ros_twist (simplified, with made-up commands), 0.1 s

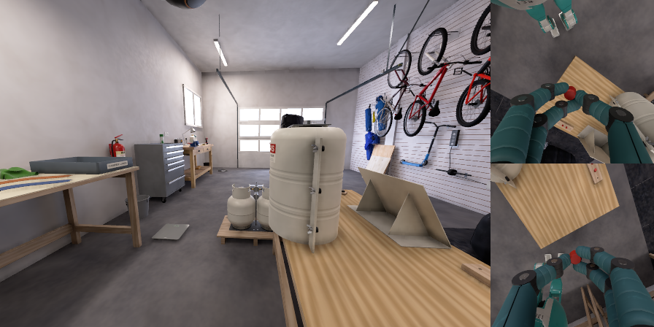R 568 -184 1215, 8 -7 -99, 8 -99 7, 3, tips 0 -9 144, 12 13 146, -12 8 146. L 376 4 1203, 1 -1 -100, 46 89 -1, 0, tips 0 11 145, 12 -13 146, -12 6 142. Base. Head 34 9. Camera 184 53 1067, 82 56 -16, 56 -83 0

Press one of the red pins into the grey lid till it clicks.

right_twist: {linear: {x: 0.000, y: 0.000, z: 0.000}, angular: {x: 0.00, y: 0.00, z: 0.00}}
right_gripper: {position: 0.000}
right_thumb: {thumb_x: 0.000, thumb_y: 0.000, thumb_z: 0.000}
right_index: {index_x: 0.000, index_y: 0.000, index_z: 0.000}
right_middle: {middle_x: 0.000, middle_y: 0.000, middle_z: 0.000}
left_twist: {linear: {x: 0.000, y: 0.000, z: 0.000}, angular: {x: 0.00, y: 0.00, z: 0.00}}
left_gripper: {position: 0.000}
left_thumb: {thumb_x: 0.000, thumb_y: 0.000, thumb_z: 0.000}
left_index: {index_x: 0.000, index_y: 0.000, index_z: 0.000}
left_middle: {middle_x: 0.000, middle_y: 0.000, middle_z: 0.000}
cmd_vel: {linear: {x: -0.074, y: 0.138}, angular: {z: -0.02}}
head: {pan: 0.00, tilt: 0.00}
